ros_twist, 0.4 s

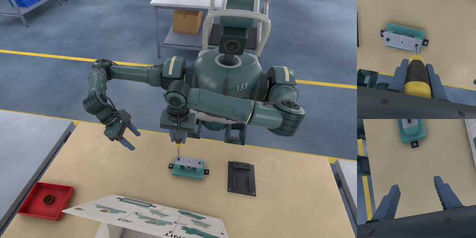R 321 -320 144, 0 50 -86, 100 0 1, 60. L 329 -143 207, 0 0 -100, -2 -100 0, 29. Base. Camera 758 -59 790, -66 -13 -74, -18 98 -1

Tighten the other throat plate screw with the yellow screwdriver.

right_twist: {linear: {x: 0.000, y: 0.000, z: 0.000}, angular: {x: 0.00, y: 0.00, z: 0.00}}
right_gripper: {position: 0.060}
left_twist: {linear: {x: 0.001, y: -0.001, z: 0.013}, angular: {x: 0.00, y: 0.01, z: -0.65}}
left_gripper: {position: 0.000}
cmd_vel: {linear: {x: 0.000, y: 0.000}, angular: {z: 0.000}}
